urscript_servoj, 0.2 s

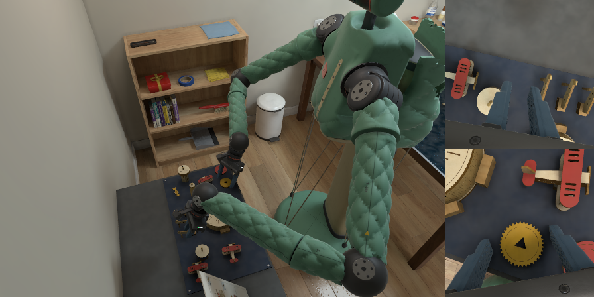R joints 51 22 -88 113 -147 73 46, 577 157 26, 31 32 -90, 72 -70 0, 73. L joints 35 68 -49 113 -130 74 59, 719 479 126, 37 11 -92, 29 -96 0, 22. Torso joints 797. Camera 564 1054 1136, 2 -71 -71, -100 1 -3
servoj([0.8943, 0.3857, -1.5325, 1.9778, -2.5708, 1.2826, 0.8054]) # right
rq_move(86) # right
servoj([0.6130, 1.1868, -0.8510, 1.9675, -2.2771, 1.2883, 1.0211]) # left
rq_move(204) # left
set_torso([0.797])

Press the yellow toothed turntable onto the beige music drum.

servoj([0.8854, 0.3848, -1.5363, 1.9678, -2.5831, 1.2715, 0.8044]) # right
